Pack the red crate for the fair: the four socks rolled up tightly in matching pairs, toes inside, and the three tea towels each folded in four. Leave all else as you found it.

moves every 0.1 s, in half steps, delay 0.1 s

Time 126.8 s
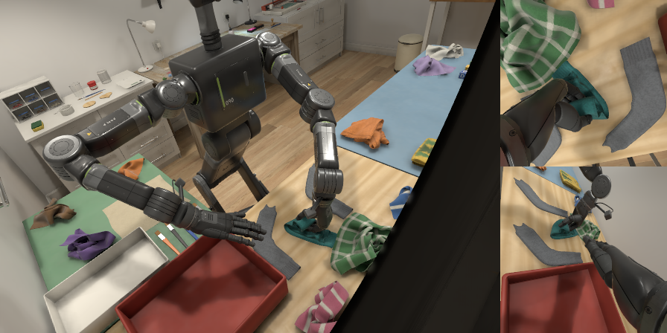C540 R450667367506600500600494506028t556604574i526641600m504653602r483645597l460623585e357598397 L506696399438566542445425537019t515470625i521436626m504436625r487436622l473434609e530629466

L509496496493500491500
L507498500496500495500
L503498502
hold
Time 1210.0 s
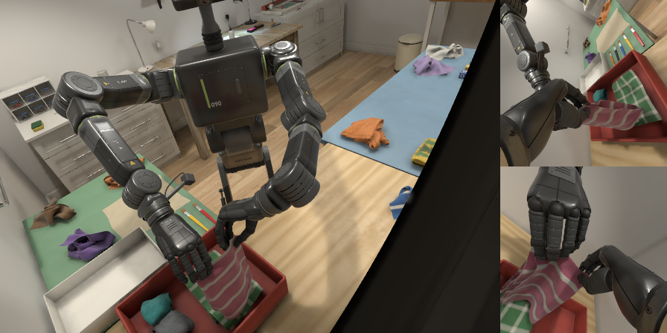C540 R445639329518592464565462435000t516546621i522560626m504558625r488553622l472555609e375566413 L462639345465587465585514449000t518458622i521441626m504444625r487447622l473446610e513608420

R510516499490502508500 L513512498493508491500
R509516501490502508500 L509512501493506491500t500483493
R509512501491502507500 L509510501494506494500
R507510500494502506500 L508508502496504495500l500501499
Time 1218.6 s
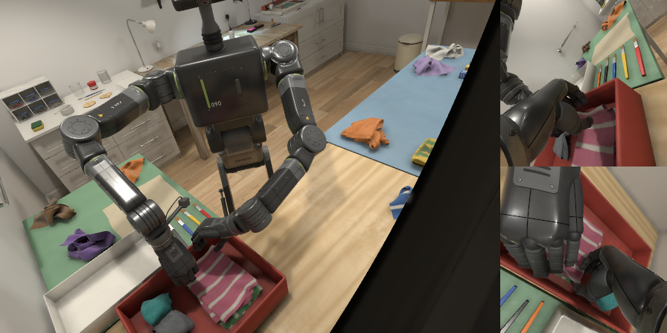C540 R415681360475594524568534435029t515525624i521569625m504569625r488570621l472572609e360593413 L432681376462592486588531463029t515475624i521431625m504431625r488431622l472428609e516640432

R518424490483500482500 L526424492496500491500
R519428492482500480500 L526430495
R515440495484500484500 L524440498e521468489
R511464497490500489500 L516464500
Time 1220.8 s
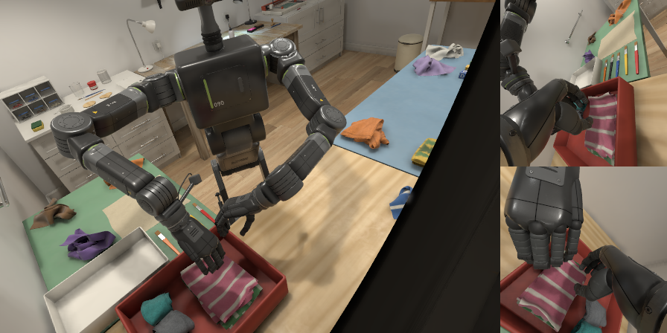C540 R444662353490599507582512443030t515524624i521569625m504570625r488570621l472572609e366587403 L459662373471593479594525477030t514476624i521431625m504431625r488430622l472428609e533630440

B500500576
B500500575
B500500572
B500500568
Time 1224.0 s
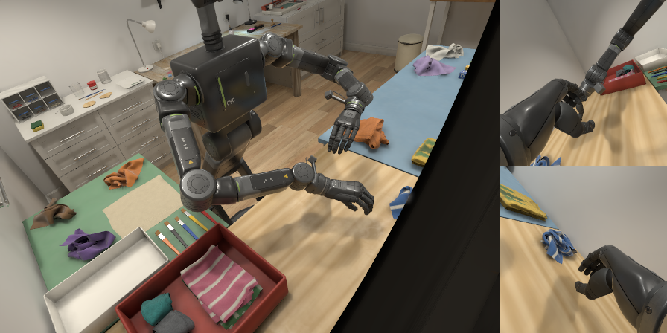C540 R552685400543589488587455478021t515529624i521565625m504565626r488566621l473568609e436634386 L538656441457578456527558577045t515483624i521424625m504423625r487423622l472421609e562637557

R542526539497506486500e531560554 L509500528499482529500
R541528541497506486500e533558557 L508502530500482531500
R542526539495506485500e533552562 L508500530501484529500
R537526536496506488500e531546561 L506502529500484528500
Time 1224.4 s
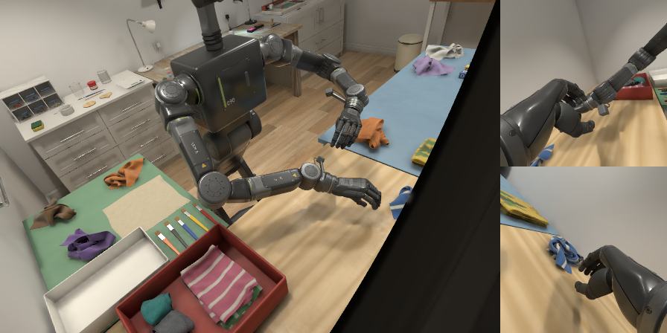C540 R562691408551585485581447476021t515529624i521565625m504565626r488566621l473568609e443646397 L541656448447568449503562579045t515483624i521424625m504423625r487423622l472421609e558638566

R533522531497506489500e529538557 L505502526500482528500
R525518524496506491500e523528547 L503502525500482531500
R517512518497504493500 L504500524500484531500e464518532
R508504510 L503502523500484528500e456526530
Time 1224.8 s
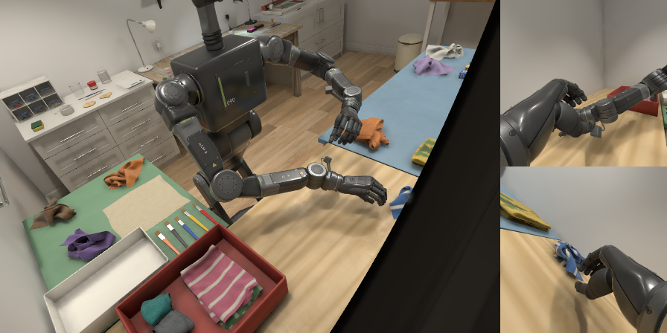C540 R569696415557580480576440474021t515529624i521565625m504565626r488566621l473568609e449654409 L542656454440555442480560578045t515483624i521424625m504423625r487423622l472421609e552639574

L503502523500484528500e453528528
L504502521501482529500e451526527
L502502520500482531500e451526524
L502500520499484529500e447526522
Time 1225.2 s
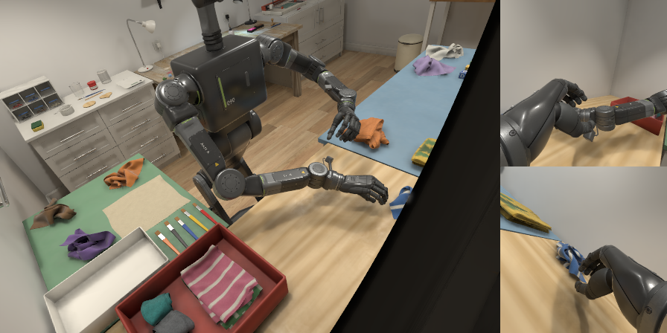C540 R571697416558579480575439474021t515529624i521565625m504565626r488566621l473568609e450655411 L544656458438543434458553574045t515483624i521424625m504423625r487423622l472421609e542644580

L501502517499484529500e448524517
L501502514501484529500e449522516
L501502514501482529500e449522516
L501502514501482529500e450520514
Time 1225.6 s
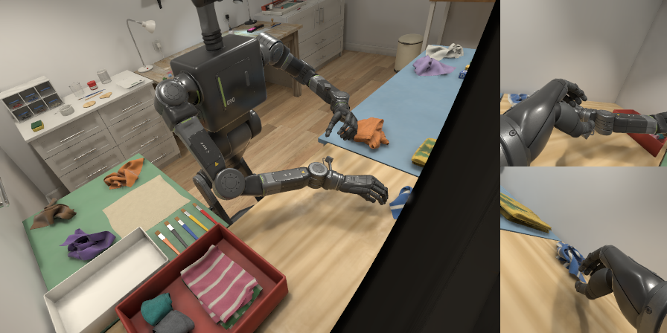C540 R571696416558579479575439474021t515529624i521565625m504565626r488566621l473568609e450655411 L544656462439529426439542567045t515483624i521424625m504423625r487423622l472421609e532649585

L500500512499482529500e451516512
L499500509499482529500e458510512
L499502509501484529500e467504513
L498502508501484529500
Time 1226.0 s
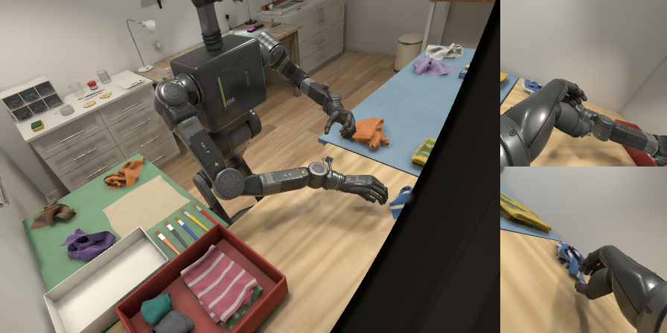C540 R571696416558579479575439474021t515529624i521565625m504565626r488566621l473568609e450655411 L545656465444516418423527558045t515483624i521424625m504423625r487423622l472421609e521652588

L497500505500482528500
L496500502500484528500
L497500501500486523500
L497500501500490519500
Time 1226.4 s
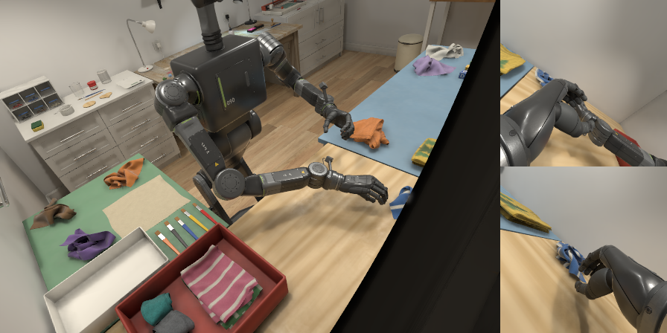C540 R570696416558579480575439474021t515529624i521565625m504565626r488566621l473568609e450655411 L545656466453505412413509548045t515483624i521424625m504423625r487423622l472421609e516652590

L498500499499492513500
L498500499
hold
hold
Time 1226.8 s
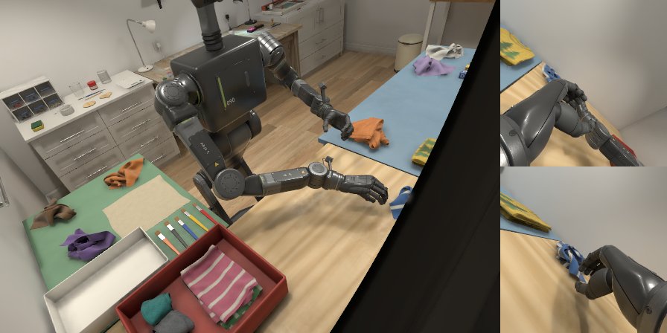C540 R570696416558579479575439474021t515529624i521565625m504565626r488566621l473568609e450655411 L545656466458500409409500542045t515483624i521424625m504423625r487423622l472421609e513652591

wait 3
R500500496 L499498495
L500498493
L499500495
R499500497
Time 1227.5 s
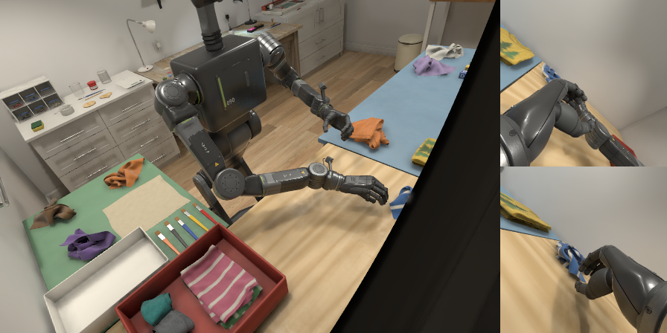C540 R571697416558579479575439474021t515529624i521565625m504565626r488566621l473568609e450655411 L545656466458500409409501542045t515483624i521424625m504423625r487423622l472421609e514653590

hold
hold
R499500497500498500500
R503504495500496500500
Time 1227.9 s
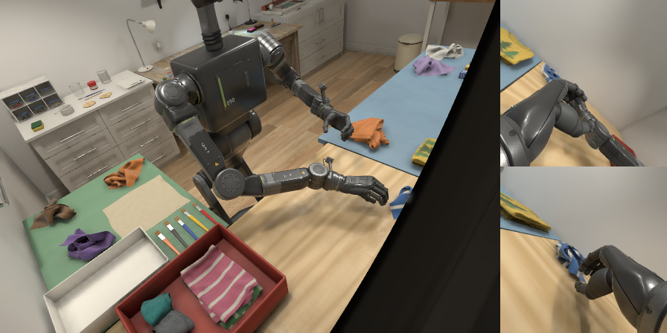C540 R571697415558579480575439474021t515529624i521565625m504565626r488566621l473568609e450655411 L545656465458500409409501542045t515483624i521424625m504423625r487423622l472421609e514653590

R508508491502492501500
R511512490501490503500
R513514487501488505500
R515512486501488505500
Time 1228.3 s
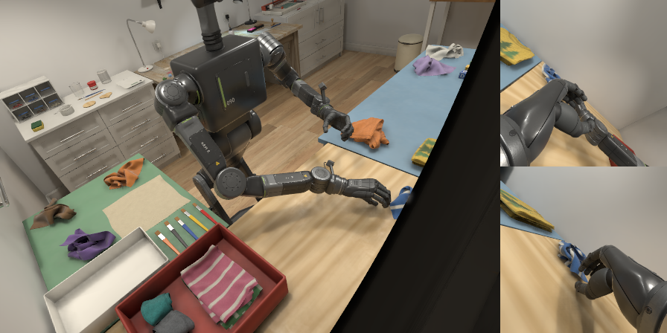C540 R573699414558580483577440479021t515529624i521565625m504565626r488566621l473568609e451654411 L545656465458500409409501542045t515483624i521424625m504423625r487423622l472421609e514653590

R520508486501490505500
R522508490501490505500
R522506490501494505500t500497501
R520506494t500496501
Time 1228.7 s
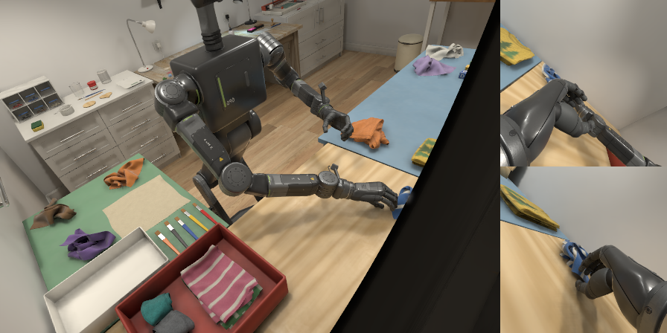C540 R577701412555582489581443484018t515532624i521565625m504565626r488566621l473568609e456650411 L545656466458500409409501542045t515483624i521424625m504423625r487423622l472421609e514653590

R519504495t500494501
R517504494
R516504493t500493501
R515506495t500493501e519496516
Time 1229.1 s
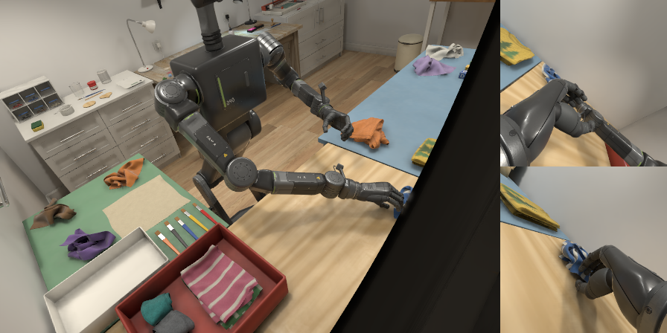C540 R581701411555583489582444485019t515531624i521565625m504565626r488566621l473568609e461648413 L545656466458500409409501542045t515483624i521424625m504423625r487423622l472421609e514653590

R512506496t500492502e517494515
R510506495e515496514
R510506495t499492502e512500514
R509506493t499492502e511502516
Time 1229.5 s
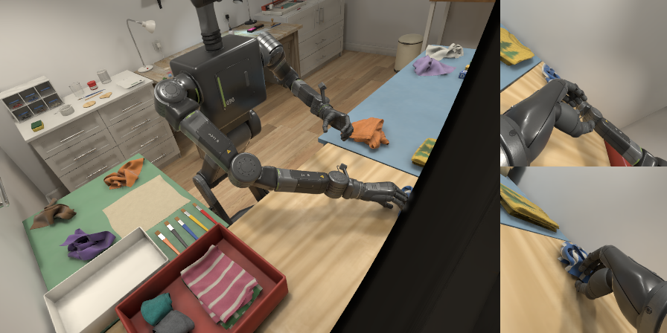C540 R584701411555583489582444485020t515530624i521565625m504565626r488566621l473568609e465647415 L545656466458500409409501542045t515483624i521424625m504423625r487423622l472421609e514653590

R506506494t499491502e507504516
Re504506512
Rt499492501 L500500496502500501500
hold
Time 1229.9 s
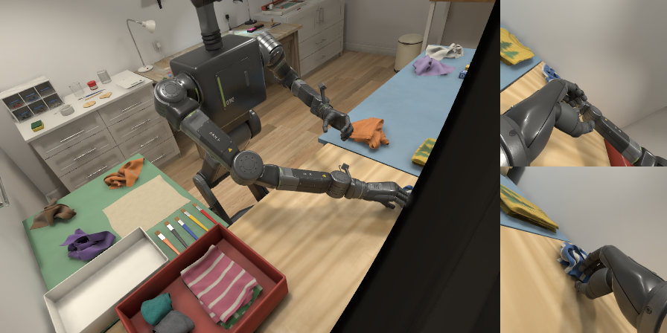C540 R585700410555583489582444484021t515529624i521565625m504565626r488566621l473568609e466646417 L545656466458500409409501542045t515483624i521424625m504423625r487423622l472421609e514653590

hold
R498508496501500498500t499491501
R494502494498500492500e484522507
R488496488498500485500t499488501i500503500m500503500r500503500l500503500e475530503
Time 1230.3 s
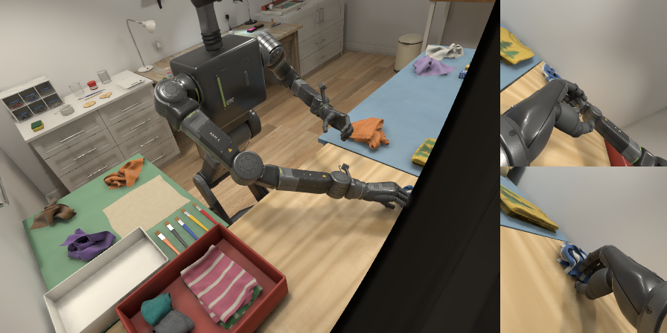C540 R585700410556582490581443485022t516528624i521565625m504565626r488566621l473568609e466646417 L545656466458500409409500542045t515483624i521424625m504423625r487423622l472421609e514652590

R485488482t498488501e474518489
R486482477500498496500t498489501i500503500m500503500e481500477
R493480477499496497500t498489500i500504500m500504500r500504500l500504500e492492481 L498498499
R503480479499494497500t499498500e502494497
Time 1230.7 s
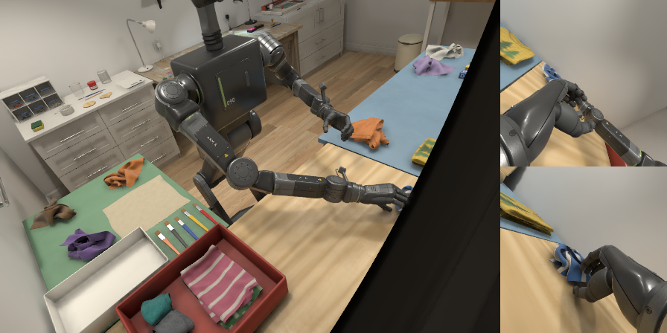C540 R583698406561579489578439486036t514517625i521568625m504568626r488569621l473571609e462649415 L545656465458500409409500542045t515483624i521424625m504423625r487423622l472421609e515652590

R514482480t501502499i500506500m500505500r500505500l500506500e513502517
R515490483500496500500t501504500
R508498491t501503500
Rt500502500
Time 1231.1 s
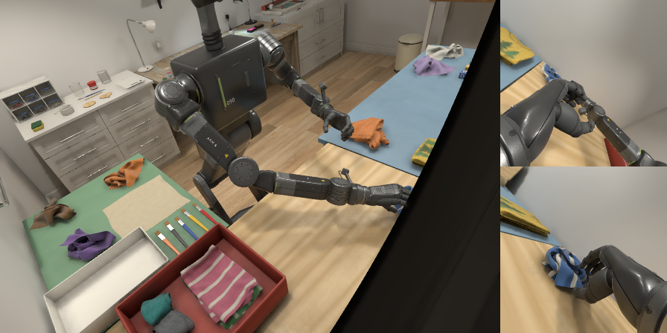C540 R586695403561579491578438489041t515518625i521574625m504574626r488574621l473577610e464649417 L545656466458500409409500542045t515483624i521424625m504423625r487423622l472421609e514652591

R497498498500500500500
hold
R499498497
hold
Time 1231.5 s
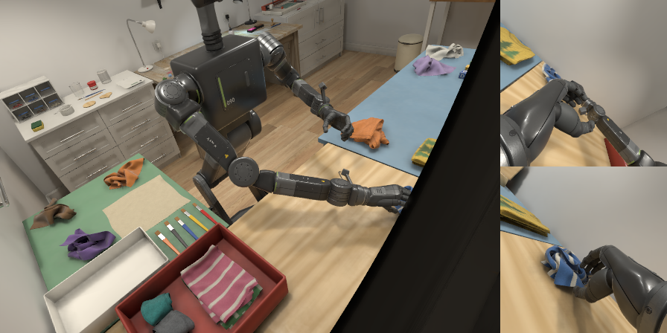C540 R586695403561579491578438489040t515519625i521574625m504574626r488575621l473577609e464650418 L545656465458500409409500542045t515483624i521424625m504423625r487423622l472421609e514652591

hold
hold
Re499494486
R498496499
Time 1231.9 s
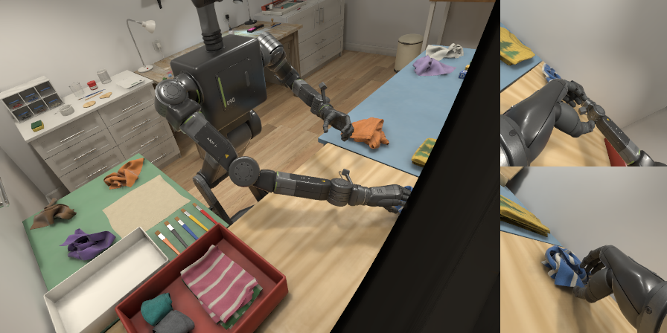C540 R586695403561579491578438489040t515519625i521574625m504574626r488575621l473577609e464650419 L545656466458500409409500542045t515483624i521424625m504423625r487423622l472421609e514652591

Re500488465 L498496499e505506503
Re500486461 Le511508504
R497502498e501490459 Le516510508
Re503492464 Le519508507
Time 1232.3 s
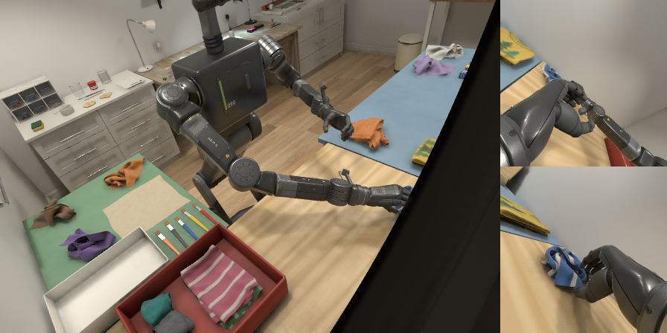C540 R586695403561579491578438489040t515519625i521574625m504574626r488575621l473577609e464648412 L545656466458500409409500542045t515483624i521424625m504423625r487423622l472421609e516653591

R498500499e502494469 Le517508506
Re502496473 Le517508506
Re503498476 L499498497e516508505
Re502498480 Le514506504
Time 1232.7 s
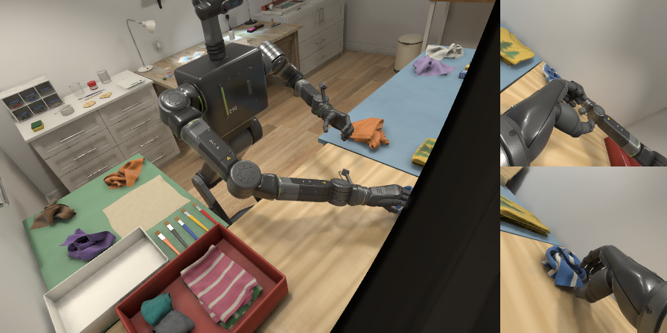C540 R586695403561579491578438489040t515519625i521574625m504574626r488575621l473577609e464647405 L545656466458500409409500542045t515483624i521424625m504423625r487423622l472421609e520655593

R498498499e502498485 L498498499e510506503
R498500499e501500491 Le505504503
Re502500497
hold
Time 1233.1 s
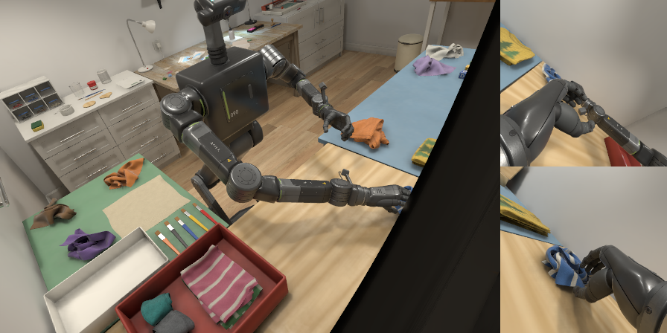C540 R586696403561579491578438489040t515519625i521574625m504574626r488575621l473577609e464647402 L545656465458500409409500542045t515483624i521424625m504423625r487423622l472421609e522656594

hold
R498498499
hold
Rt500499500i500502500m500502500r500502500l500502500
R508492495499498497500t500497500i500503500m500503500r500503500l500503500
R518486490500496493500t500499500i500501500m500502500r500502500l500501500
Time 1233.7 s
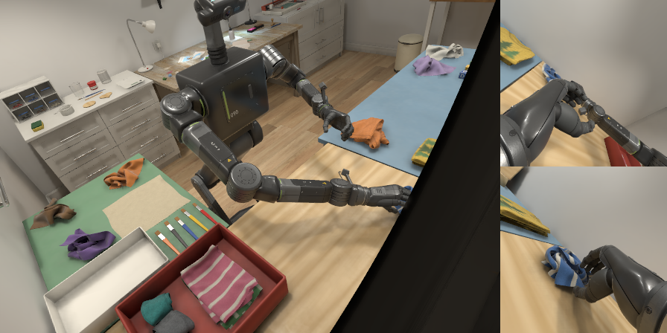C540 R586695403561578491578438489041t515519625i521575625m504575626r488575621l473578610e464646402 L545656465458500409409500542045t515483624i521424625m504423625r487423622l472421609e523656594

R525488489t500495500i500504500m500505500r500505500l500504500
R523498488t500499500i500501500m500502500r500501500l500501500
R526496492499500497500t500493500i500507500m500506500r500506500l500506500
R520506494t500499500i500501500m500501500r500501500l500501500
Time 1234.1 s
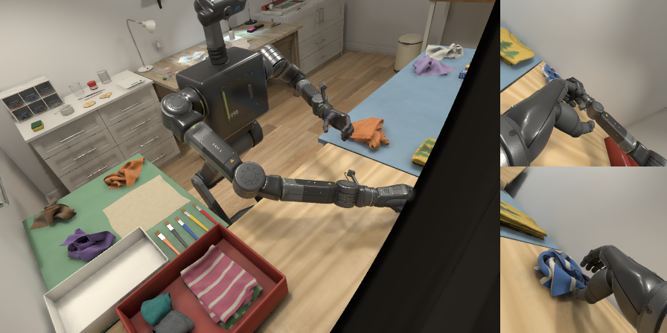C540 R592694400564577492576436491048t515515625i521578625m504579626r488579621l473581610e467650407 L545656465458500409409500542045t515483624i521424625m504423625r487423622l472421609e523656594

R517506494t500494500i500506500m500506500r500506500l500506500
R510512495
R505512499500500500500r500504500
R500514500
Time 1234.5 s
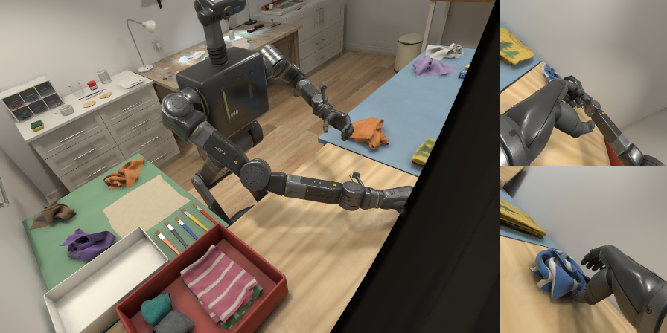C540 R595696400564576493576436491059t514510625i521584625m504585626r488585622l472588610e472655420 L545656466458500409409500542045t515483624i521424625m504423625r487423622l472421609e523656594

R500506500t501499500
R498504499500502500500
Rt501498500
Rt501497500
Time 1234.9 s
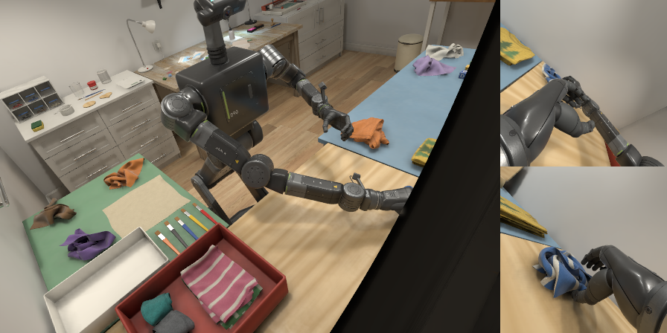C540 R595697400564577492576436491059t514511625i521585625m504585626r488585622l472588610e474656424 L545656466458500409409500542045t515483624i521424625m504423625r487423622l472421609e523656593

R495500497500500500500t501496500
R489500498500498500500 L499500497
R485498498500498500500t501495500
R478500501501496503500t500494500
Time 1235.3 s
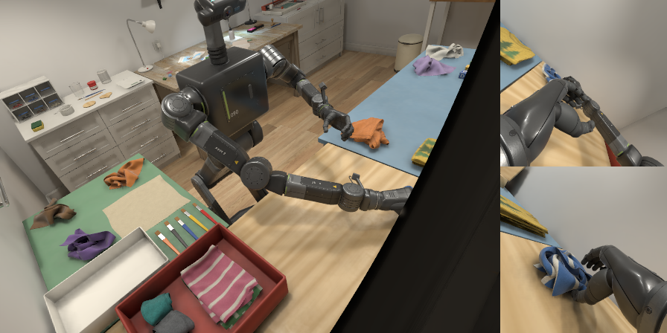C540 R595697400564577493576436492059t515511625i521585625m504585626r488585622l472588610e473656422 L545656466458500409409500542045t515483624i521424625m504423625r487423622l472421609e523656593

R474498501501494503500
R470502503502494504500t500494500
R467504504502494504500t500494499
R466504503502494504500t500493499e471480452
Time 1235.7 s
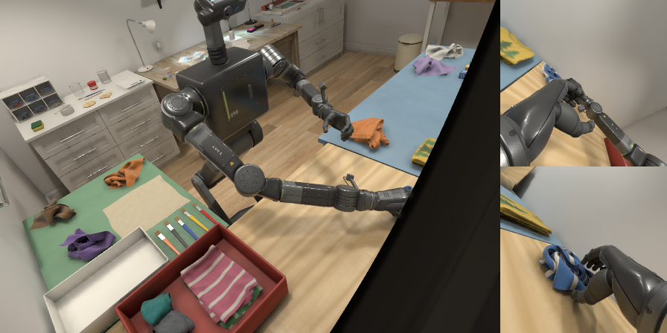C540 R590697401562578495578438494060t515510625i521585625m504585626r488585622l472588610e467654411 L545656465458500409409500542045t515483624i521424625m504423625r487423622l472421609e523656593

R464504502501492505500e470484456
R461502502500492504500t499492500e471482459
R461502502500492504500t499491500e473482463
R463504503501492505500
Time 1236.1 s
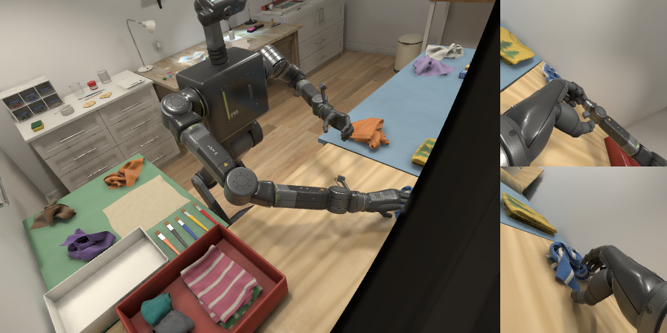C540 R582697401560580498580440498059t516510624i521585625m504585626r488585622l473588610e461649401 L545656465458500409409500542045t515483624i521424625m504423625r487423622l472421609e523656593

R468504502501494505500t499491500
R474504501501494503500
R483504501t499490500
Rt500490500
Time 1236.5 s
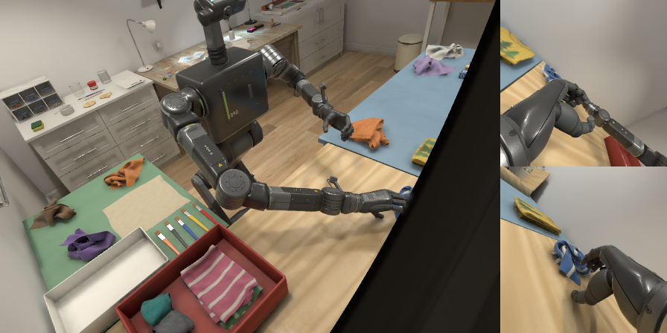C540 R577697402558582501582442501059t515510624i521585625m504585626r488586621l473588610e457646395 L545656465458500409409500542045t515483624i521424625m504423625r487423622l472421609e522656593

hold
Rt500488499
Rt500495500i500498500m500498500r500498500 Lt500497500i500502500m500502500r500502500l500502500
R489494498t501502500i500497500r500497500l500497500 L501498498501500494500t500494500m500501500
R478482498t501510499i500494500m501497499r500495500l500495500 L502498501501502487500t500498500i500501500m500501500l500501500
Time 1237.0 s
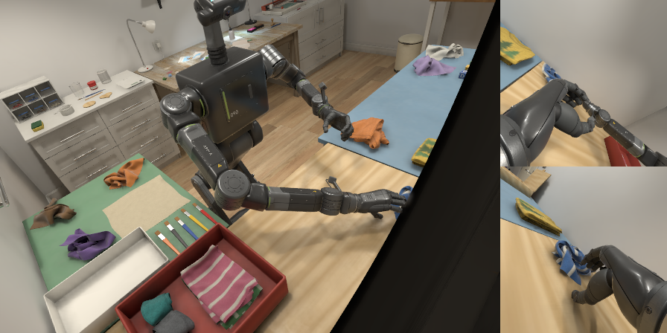C540 R576697402558582501582442501059t514511624i521584625m504584626r488585622l473588610e456646394 L545656466458500409409500542043t515482624i521424625m504424625r488424622l472422609e522656593

R465468495500500500500t501518498i499491500m501495499 L503496502503504479500t500495499i500502500m500501500l500501500
R454460495t501520497i499490499m500494499r500495500l500495499 L503496502504504474500t500499500m500502500r500502500l500502500
R440460492496498500500t500498501i500499500m500499501r500499500l500501499 L504496500504506470500t500498500i500501500m501500500l500503500
R430464488494496499500i500502500m500498500r500498500l500498500 L507496500505506465500t500492499i500504500m500502500r500502500l500502500
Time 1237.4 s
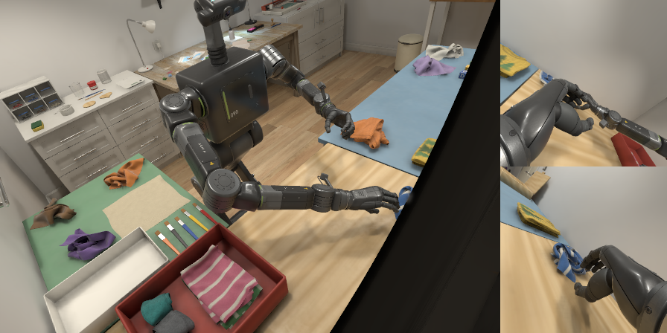C540 R568691401558582501582442502034t516528622i520574625m504579625r488579622l473581609e451638387 L546656466456509411412514545037t515478624i521427625m504425625r488426622l473424609e521657593

R421466483494496499500l500499500e431458459 L508494498506506464500t499500500i500501500m500500501
R416468480494496499500i500501500m500498500 L507496497505506465500t500493499i500504500m500503500
R415470479494496499500 L508496495505506465500t500505501i500499500m500502500
R415472479496496500500 L508496495505506465500
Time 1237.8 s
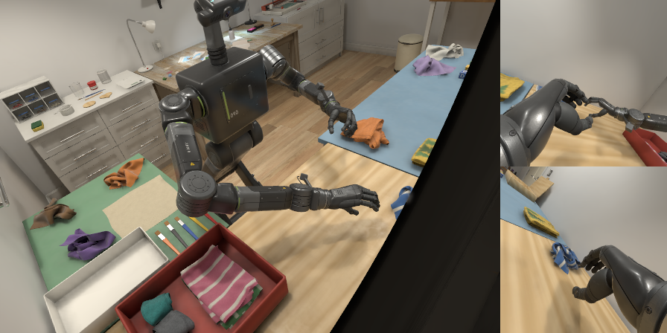C540 R551684398558581498581442507045t515517625i521577625m504578625r488578622l473580609e436629378 L548656466456524413420534550030t515473624i521429625m504427625r488427622l473425609e521659592

R416474480496496500500 L509496493505506465500
R421476480494496499500 L510496492505506465500
R426478483494496499500 L510496492505506465500
R433480488494496499500e428484499 L510496492505506465500
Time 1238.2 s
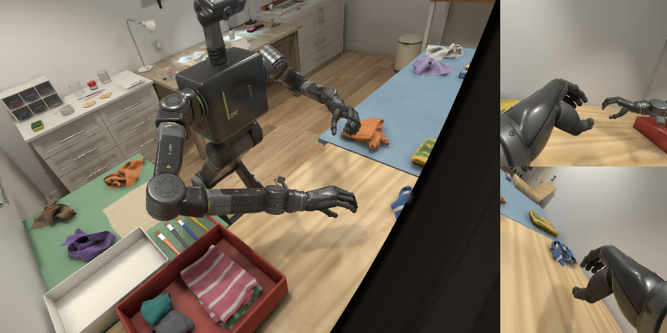C540 R534679394559580495580441511046t515517625i521577625m504578625r488578622l473580609e418625375 L550656465460538416434551555035t515478625i521428625m504428625r488427622l473425609e523661589

R443480494499498497500e438488502 L511496490505506465500e523496488
R451480496507500497500 L512498488505506465500
R458484500516504496500 L512500488506506466500
R460482501526508495500 L513498487505506465500
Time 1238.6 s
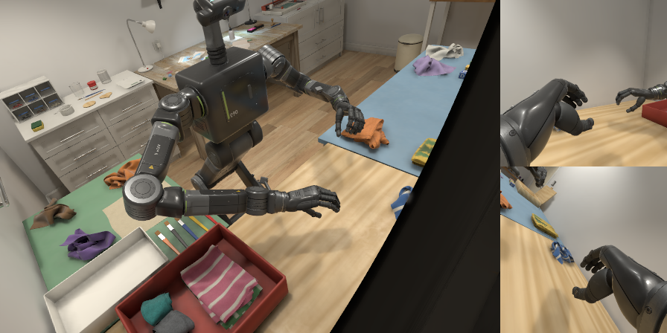C540 R522675392561579497579440511046t515517625i521577625m504578625r488578622l473580609e404623375 L553657463468550419451564559036t515478625i521428625m504428625r488427622l473425609e527661586

R461482502532510494500 L513498487506506464500
R461482502533512492500 L512498484505506465500
R462482501533512492500 L512498484505506465500
R464482502533512492500 L514500485505506465500
